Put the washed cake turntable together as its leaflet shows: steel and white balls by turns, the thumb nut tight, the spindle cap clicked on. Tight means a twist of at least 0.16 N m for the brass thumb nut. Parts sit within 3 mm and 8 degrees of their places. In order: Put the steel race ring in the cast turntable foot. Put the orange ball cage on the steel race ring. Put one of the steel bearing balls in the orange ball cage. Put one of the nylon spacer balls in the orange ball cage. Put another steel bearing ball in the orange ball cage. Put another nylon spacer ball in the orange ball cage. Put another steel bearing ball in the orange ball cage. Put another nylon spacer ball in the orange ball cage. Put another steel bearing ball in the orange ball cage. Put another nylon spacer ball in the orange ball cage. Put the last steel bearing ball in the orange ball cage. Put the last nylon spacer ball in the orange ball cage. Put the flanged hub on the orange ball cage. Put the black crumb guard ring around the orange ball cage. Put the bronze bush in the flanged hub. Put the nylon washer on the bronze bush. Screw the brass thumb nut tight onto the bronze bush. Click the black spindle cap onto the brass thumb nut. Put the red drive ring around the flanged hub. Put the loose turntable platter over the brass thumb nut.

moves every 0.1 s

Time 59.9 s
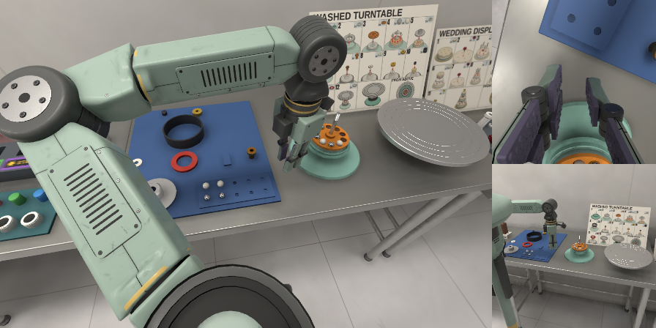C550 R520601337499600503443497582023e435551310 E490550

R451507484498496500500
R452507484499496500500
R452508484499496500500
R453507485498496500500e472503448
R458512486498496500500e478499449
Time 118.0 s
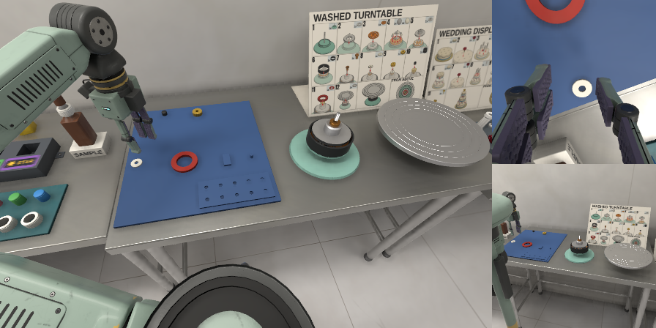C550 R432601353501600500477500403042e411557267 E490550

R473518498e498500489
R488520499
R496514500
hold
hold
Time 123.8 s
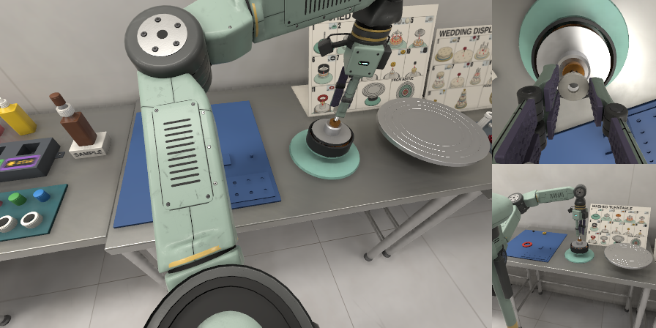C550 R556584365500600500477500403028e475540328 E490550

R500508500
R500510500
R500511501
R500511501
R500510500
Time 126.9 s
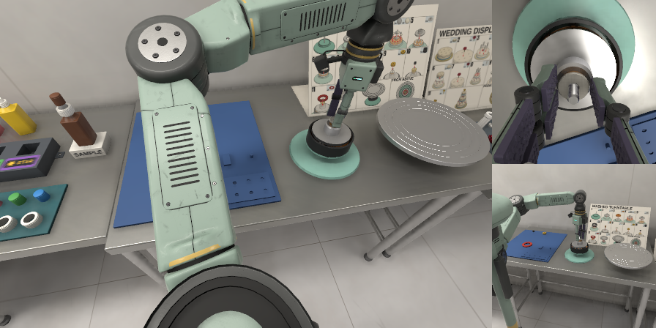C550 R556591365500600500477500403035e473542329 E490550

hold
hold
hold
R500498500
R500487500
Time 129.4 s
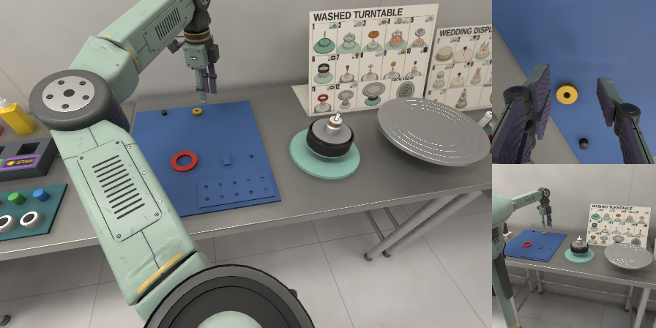C550 R467599403501600499477500403044e442554318 E490550

R463515516
R477520511
R489521506
R497514502
hold
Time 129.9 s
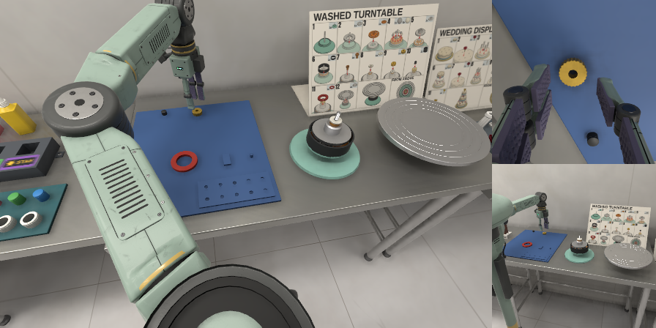C550 R458608407500600500477500403044e441559319 E490550

hold
hold
hold
R500510501
R501520501
R501523500
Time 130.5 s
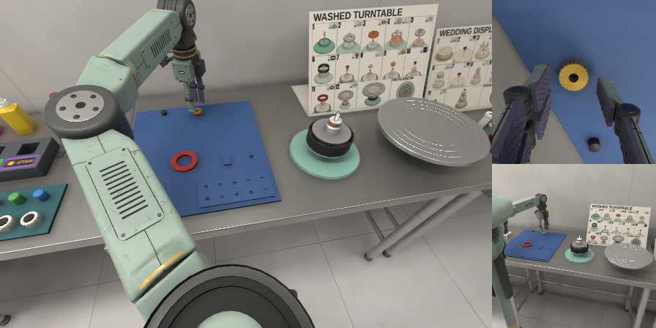C550 R458612407500600500477500403044e441561319 E490550

R500519500
R500511500
hold
hold
hold
R500500500500500500482
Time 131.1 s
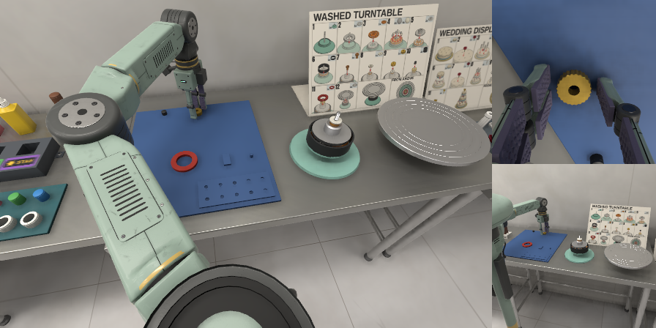C550 R458617407500600500477500403044e440564319 E490550

hold
hold
hold
hold
hold
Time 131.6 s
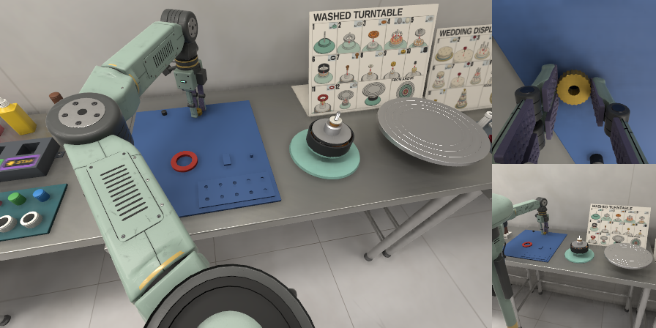C550 R458617407500600500477500403031e440564319 E490550

R500500500500500500494
hold
R500492500
R501479500
R507469497
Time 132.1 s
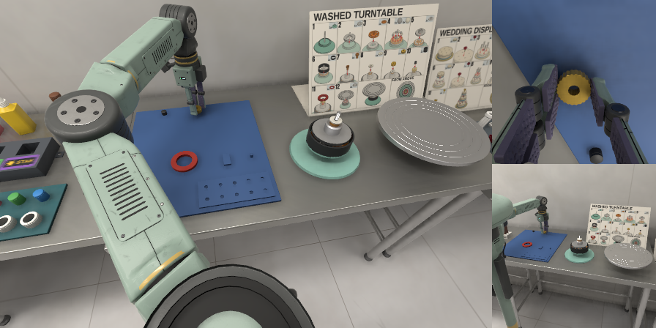C550 R458613407500600500477500403030e441562319 E490550

R516467493500499500500
R528471488500498500500
R540478483500497500500e500490497
R546484480500497500500
R548485479499497500500
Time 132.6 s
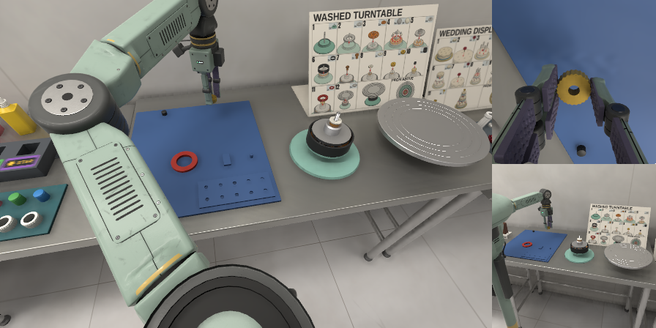C550 R475600400500600501481501402030e441555317 E490550

R547485479499497500500
R549485478499497499500
R548485479499497499500
R549485479500497499500
R549485479500497500500
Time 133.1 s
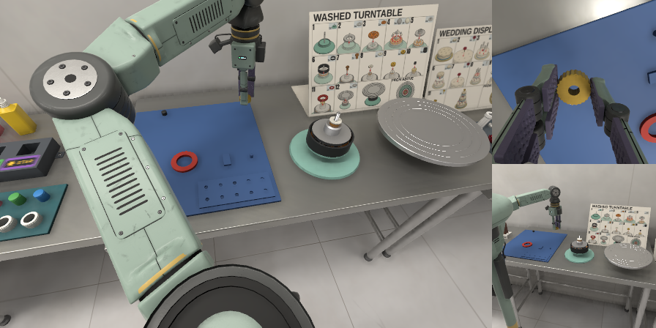C550 R501592388500600500486500401030e446548319 E490550

R549485479499497500500
R548485480499497499500
R549485479500498499500
R548485479500497500500
R548485479500497500500
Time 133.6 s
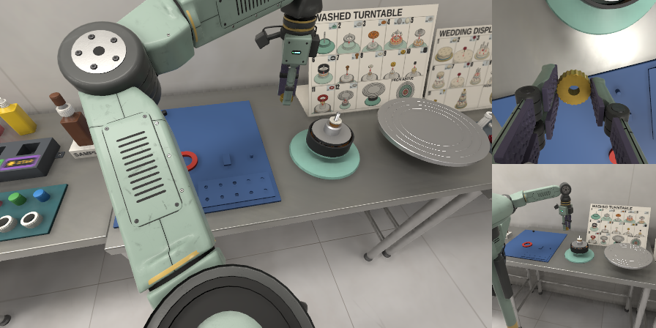C550 R528584377499600500492500400030e458541322 E490550

R549486478500497499500
R549488479500497499500e529493508
R545491480
R537496484500498500500
R526504489500498500500
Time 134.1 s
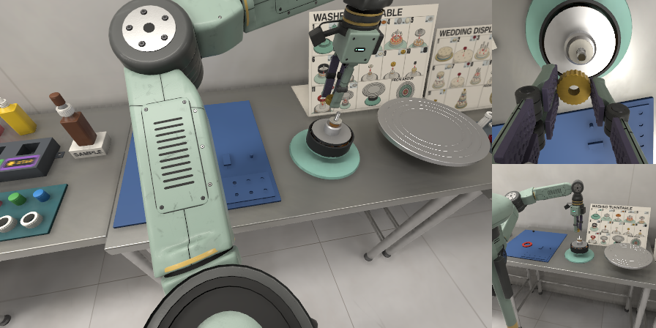C550 R552578366500600500497500400030e474536326 E490550

R513512495
R504514498
hold
hold
hold
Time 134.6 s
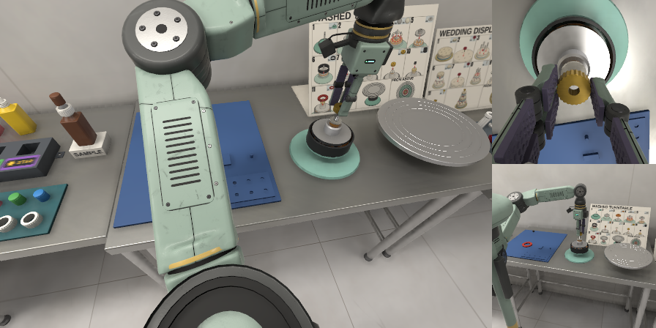C550 R556582365500600500497500400030e475537327 E490550

hold
R500501501
R500502501
R500505500
R500507500
R499508500
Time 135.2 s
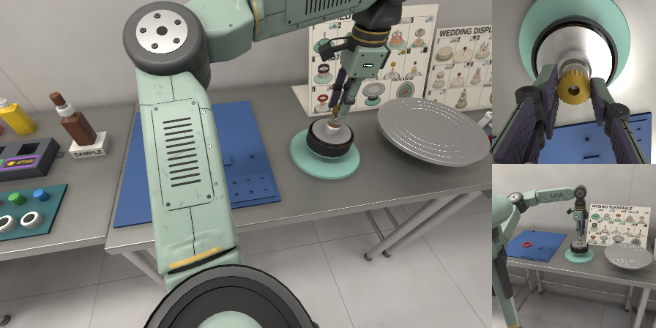C550 R556585365500600500497500400030e475538328 E490550

R499507500
R500507500
R500507500500503500500
R500504500500517500500
R500501500500533500500
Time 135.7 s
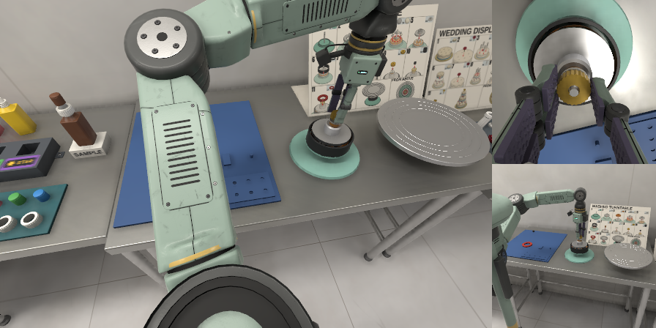C550 R556588365500600500480500402030e474540328 E490550

R500501500500546500500
R500501500500552500500e500517508
R500501500500555500500
R500501501500554500500
R500501500500556500500
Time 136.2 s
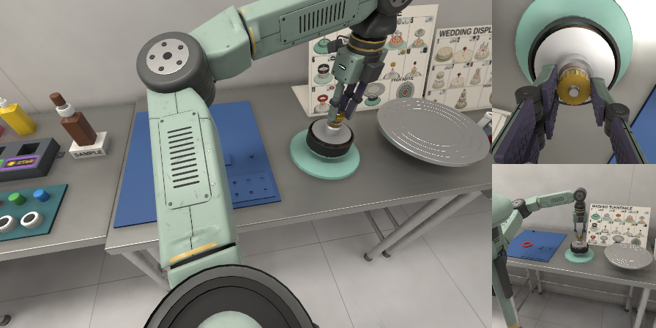C550 R556588365500600500411500454030e474548332 E490550

R500501500500555500500
R500501500500555500500
R500501500500556500500e501502501
R500501501500556500500
R500501500500554500500e500503501
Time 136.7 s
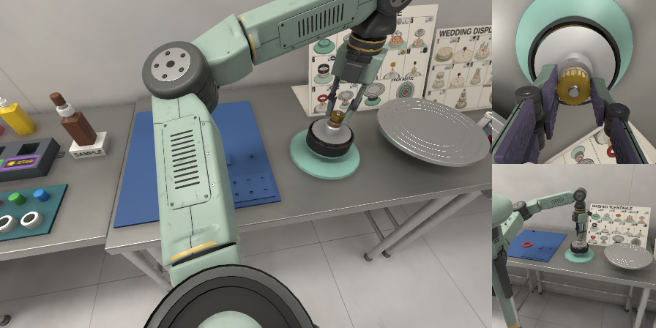C550 R556588365500600500421500562030e475552333 E490550

R500501500500556500500e500497499
R500501500500555500500
R500501500500556500500e500500500
R500501500500556500500e499497499
R500501500500556500500
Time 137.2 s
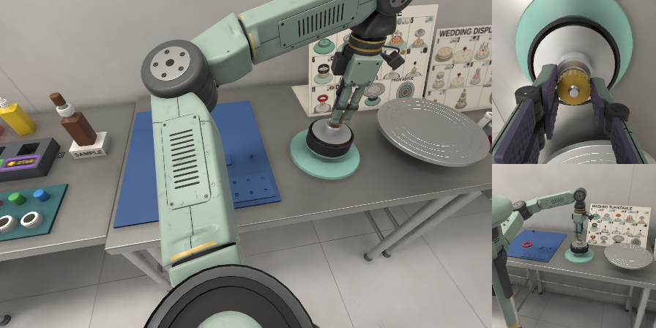C550 R556588365500600500513500599030e475551333 E490550

R500501500500555500500e500500500
R500501500500555500500e500497499
R500501500500555500500
R500501500500555500500e500501500
R500501500500557500500e500498499
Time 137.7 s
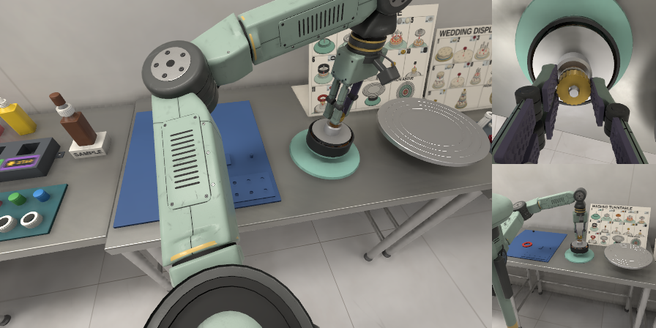C550 R556588365500600500592500539030e475551333 E490550

R500501500500555500500
R500501500500556500500e501501501
R500501500500555500500e499497499
R500501500500554500500
R500501500500548500500
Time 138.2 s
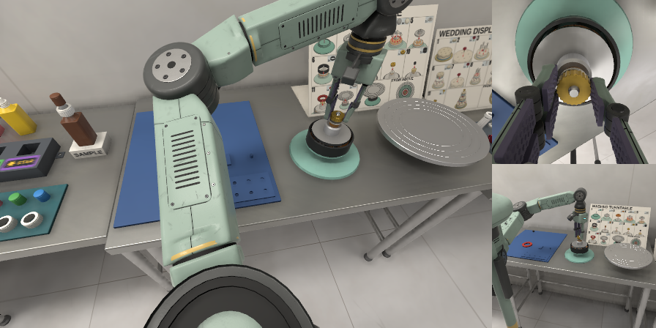C550 R556588365500600500586500449030e475552334 E490550

R500501500500541500500
R500501500500526500500
hold
hold
hold
R500501500500500500510
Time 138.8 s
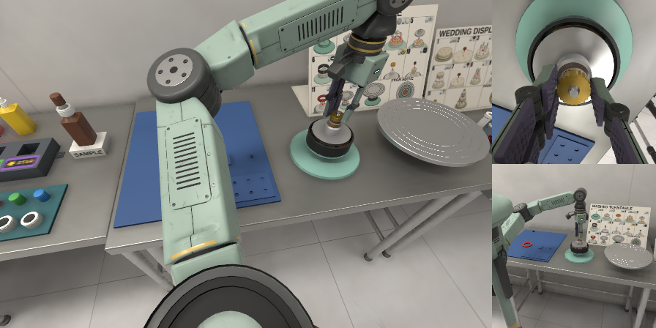C550 R556588365500600500559500420030e475555334 E490550

R500501500500500500509
hold
hold
R500500500500490500500
R500500500500474500500
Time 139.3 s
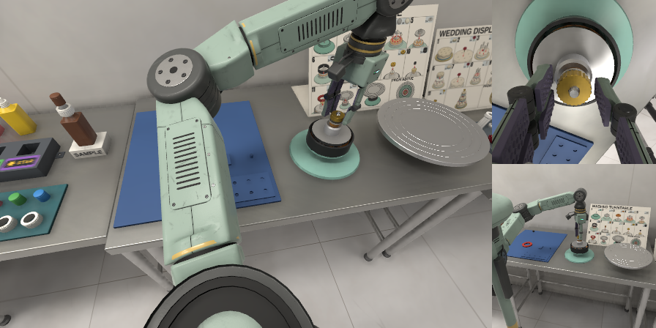C550 R556589365500600500564500423039e475554334 E490550

R500500500500460500500
R500499500500452500500
R500500501500447500500
R500500501500445500500
R500500500500445500500
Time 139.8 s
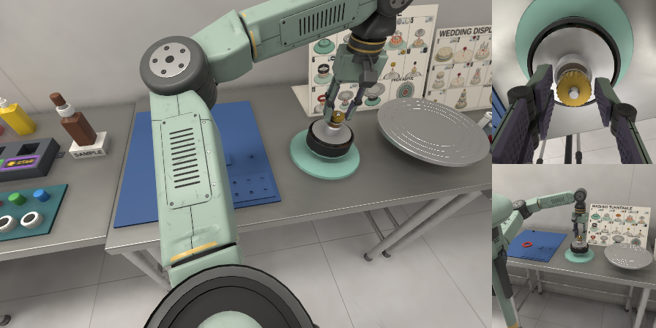C550 R556589365500600500600500501039e475549332 E490550

R500499500500445500500
R500500500501445500500e498483492
R500500500501445500500
R500500499500446499500e499497498
R500500500500446499500
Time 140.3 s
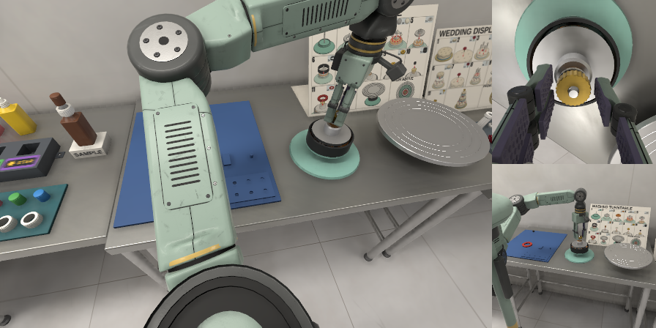C550 R556588365500600500549500587039e474542330 E490550

R499500500500447500500e500502501
R500499500500446500500e500502501
R500500500500446500500e500501501
R500500500500446500500e500501501
R500500500500445500500
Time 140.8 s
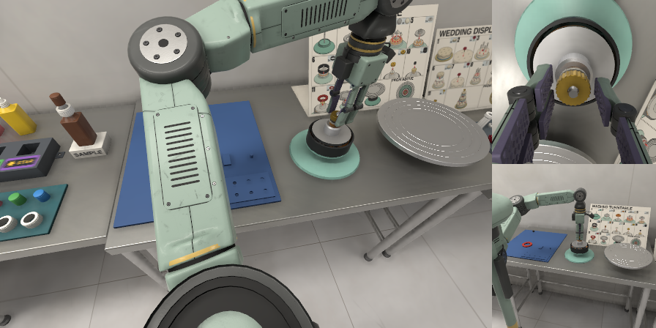C550 R556588365500600500453500588039e474543330 E490550

R500501500500445500500e500501500
R500500500500446500500
R500500500500446500500e500503501
R500499500500446500500e500502501
R500500500500446500500e500500500
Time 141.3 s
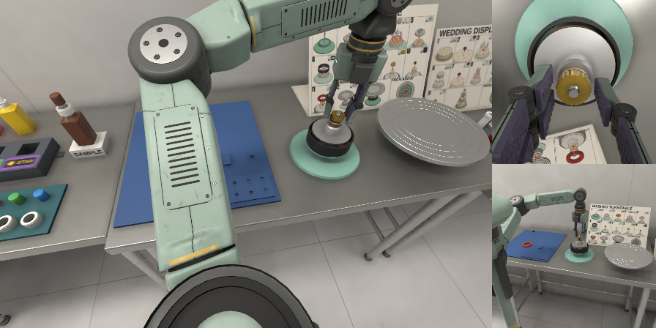C550 R556588365500600500400500505039e474543329 E490550

R500500500500448500500e500502501
R500500500500454500500
R500501500500467500500
R500500500500484500500
hold
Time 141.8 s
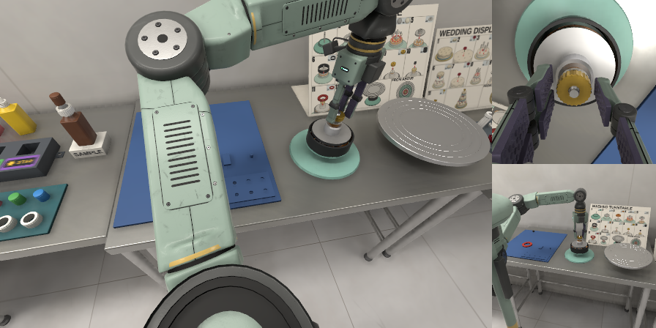C550 R556588365500600500421500439039e474541329 E490550

R500500500500500500500
hold
hold
R500500500500500500487
hold
hold
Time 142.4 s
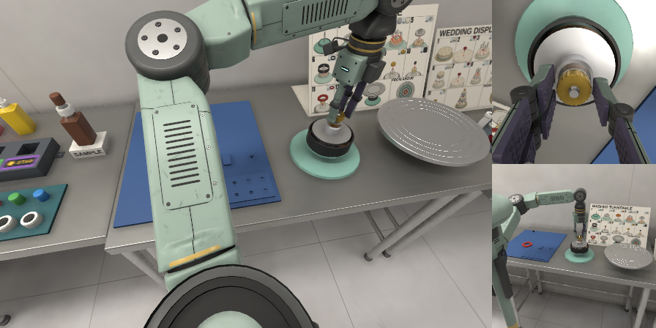C550 R556588365500600500421500439036e474541329 E490550

hold
hold
hold
R500500500500510500495
R500500500500526500500
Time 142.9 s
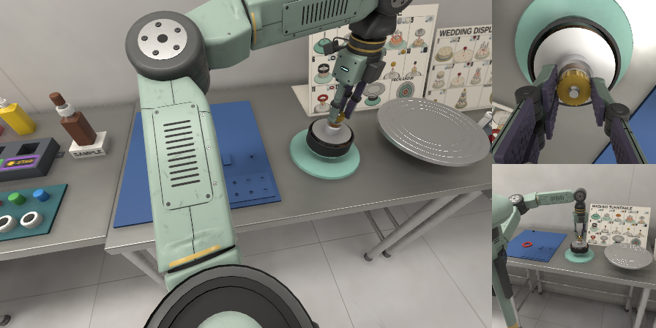C550 R556588365500600500420500440031e474541329 E490550

R500500500500540500500
R500500500500549500500
R500500500500554500500
R500500500500555500500e501517507
R500500500500554500500
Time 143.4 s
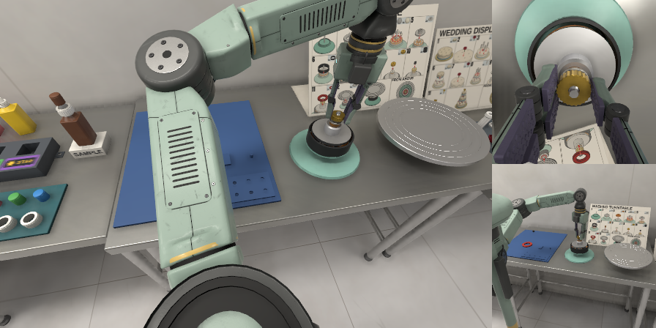C550 R556588365500600500405500531030e474549332 E490550

R500500500500554500500
R500500500500555500500e501507503
R500500500500556500500e500499500
R500500500500555500500
R500500500500555500500e500501500
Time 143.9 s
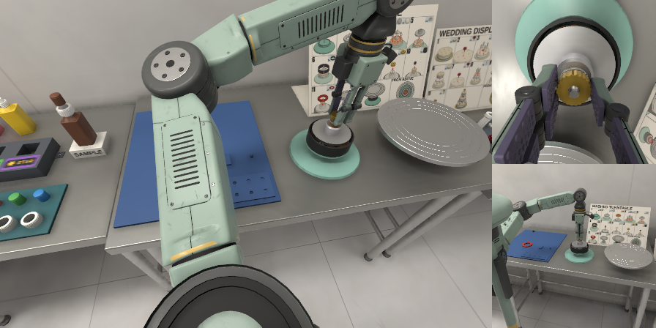C550 R556589365500600500467500594030e475552333 E490550

R500500500500556500500e500497499
R500500500500556500500
R500500500500556500500e501501501
R500500500500555500500e500496499
R500500500500556500500
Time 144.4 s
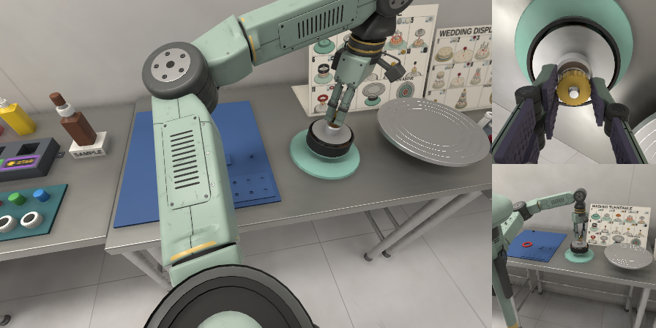C550 R556589365500600500572500569030e475552333 E490550

R500500500500556500500e500498499
R500500500500555500500e499496498
R500500500500556500500
R500500500500555500500e500500500
R500500500500554500500e500497499
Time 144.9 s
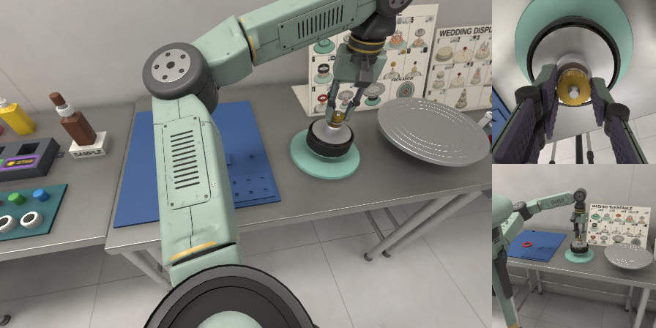C550 R556588365500600500596500471030e475552333 E490550

R500500500500552500500
R500500500500547500500
R500500500500534500500
R500500500500515500500
R500500500500504500500
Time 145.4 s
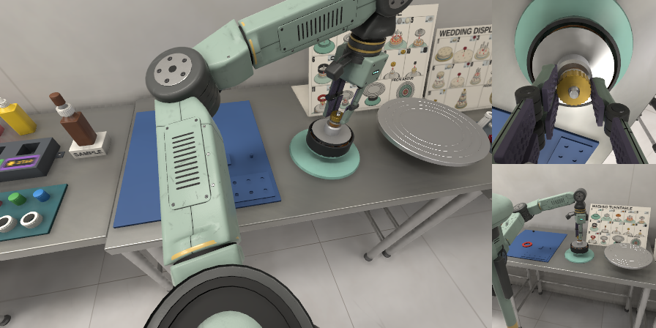C550 R556589365500600500555500417030e475554334 E490550

hold
hold
R500500500500500500510
R500500500500500500508
hold
hold
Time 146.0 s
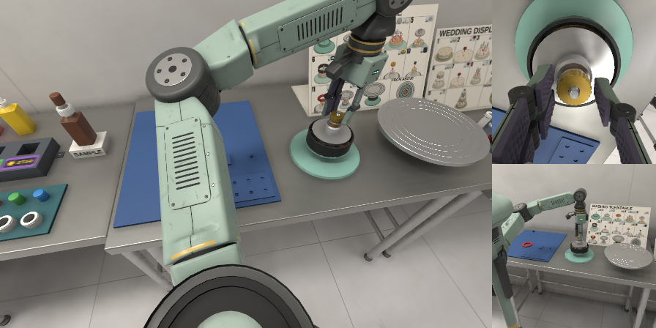C550 R556589365500600500555500417039e475554334 E490550

R500500500500491500500
R500500500500474500500
R500500500500460500500
R500500500500451500500
R500500500500446500500
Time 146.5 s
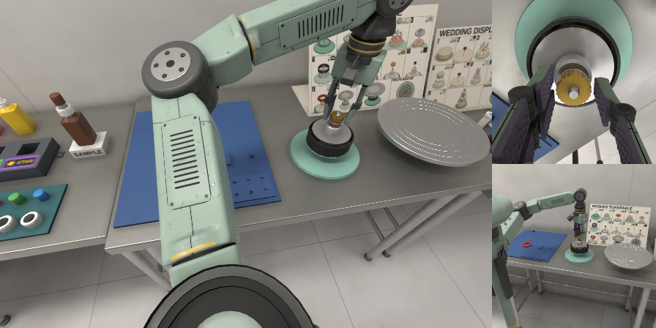C550 R556589365500600500590500456039e475551333 E490550

R500499501500444500500
R500500500500445500500
R500500500500444500500
R500500500500445500500e499483492
R500500500500445500500e499492496
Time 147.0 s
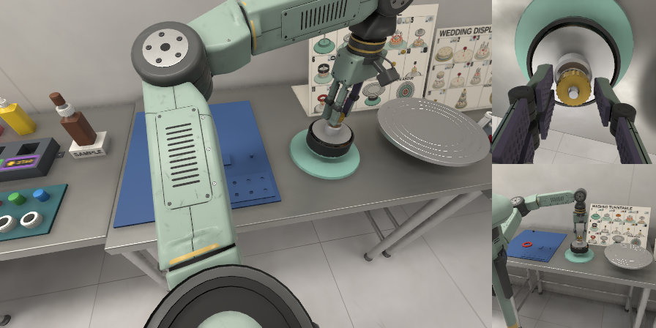C550 R556589365500600500583500556039e474543330 E490550

R500499500500444500500e499498499
R500500500500446500500e499500500
R500500500500444500500e499501500
R500500500500444500500
R500500500500445500500e499502500
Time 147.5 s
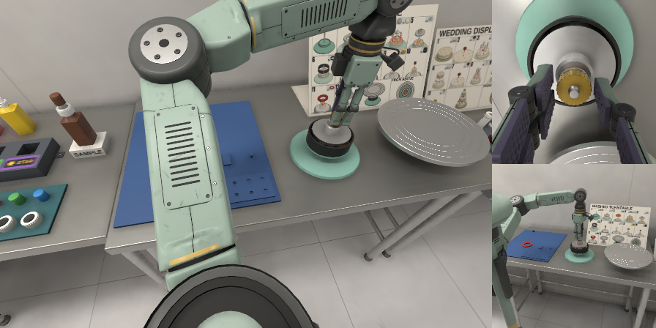C550 R556589365500600500494500600039e474542329 E490550

R500500500501445500500
R500501500500445500500e499502501
R500500500500444500500e500502501
R500500500500445500500e500500500
R500500500500444500500e500500500
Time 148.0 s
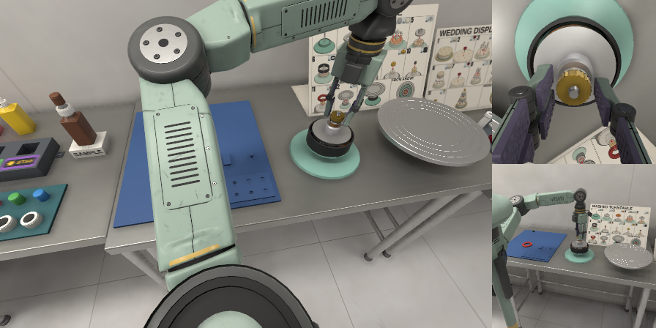C550 R556589365500600500410500544039e474543329 E490550

R500500500500446500500e500498499
R500500500500445500500e500502501
R500500500500449500500
R500500500500454500500e500496498
R499500500500466500500e500500500
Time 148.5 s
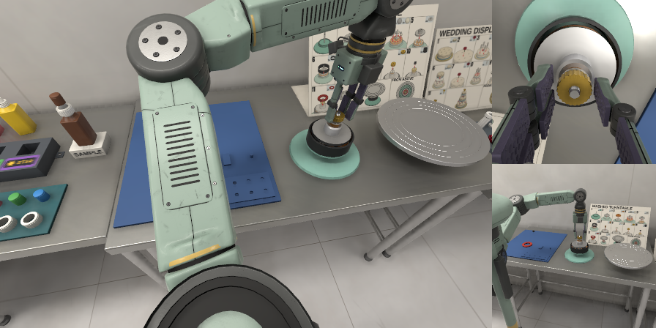C550 R556589365500600500413500451039e474542329 E490550

R500499500500484500500
R500500500
hold
hold
R500500500500500500488
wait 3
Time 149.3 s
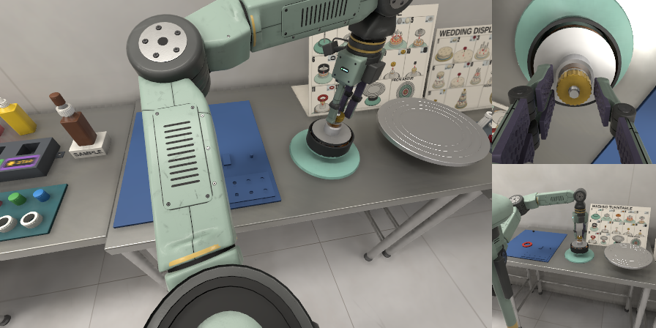C550 R556589365500600500420500439038e474542329 E490550

hold
hold
hold
hold
R500500500500509500495
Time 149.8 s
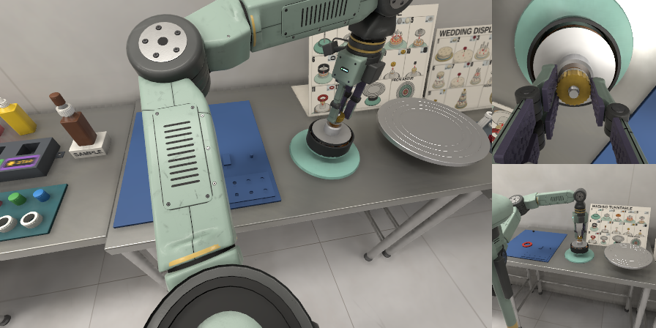C550 R556589365500600500420500441030e474542329 E490550

R500500500500526500500
R500500500500541500500
R500500500500549500500
R500500500500554500500
R500500500500554500500
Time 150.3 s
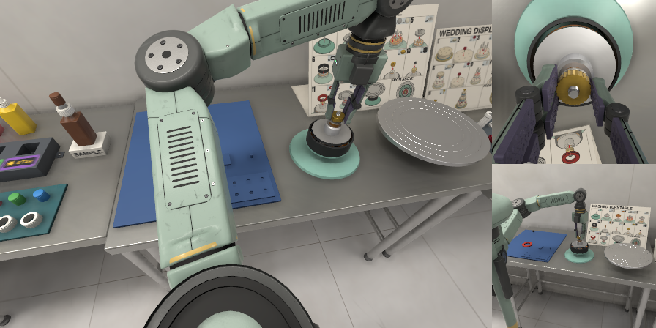C550 R556589365500600500402500520030e474547332 E490550

R500500500500555500500e502517507
R500500500500556500500
R500500500500555500500e500500500
R500500500500555500500
R500500500500555500500e501503501
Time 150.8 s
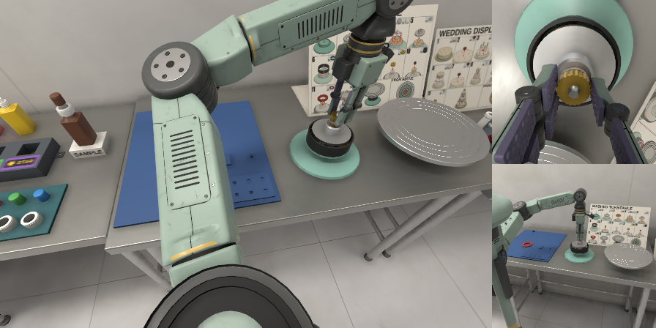C550 R556589365500600500458500591030e474552333 E490550

R500500500500556500500e500497499
R500500500500556500500
R500500500500556500500e502503502
R499500500500556500500e500497499
R499500500500556500500
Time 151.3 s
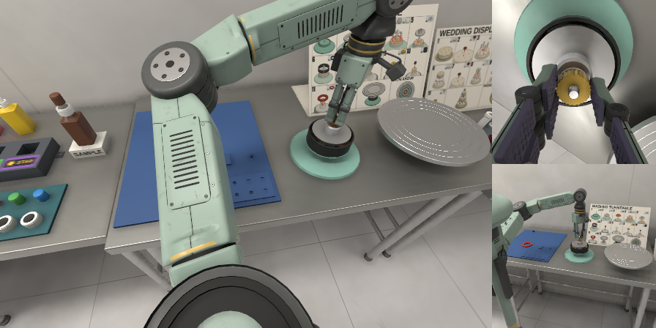C550 R556589365500600500566500575030e474552333 E490550

R500500500500555500500e500503501
R500500500500555500500e500496499
R500500500500556500500
R500500500500555500500e500504501
R500500500500555500500e501496499
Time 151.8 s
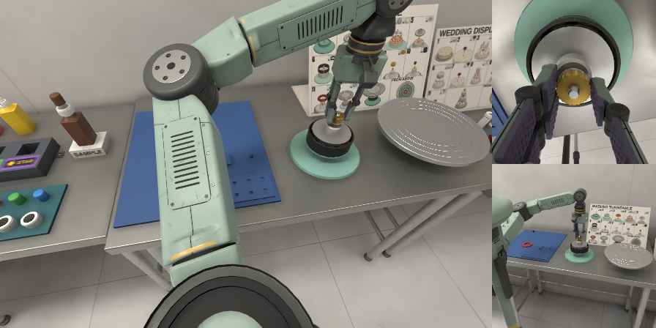C550 R556589365500600500598500482030e475553334 E490550

R500500500500556500500
R500500501500553500500
R500500501500547500500
R500500500501533500500
R500500500501516500500
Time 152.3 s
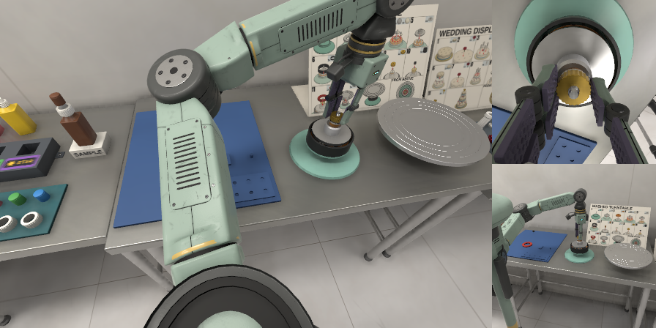C550 R556589365500600500555500417030e475555334 E490550

R500500500500504500500
hold
hold
R500500501500500500510
R500500501500500500509
hold
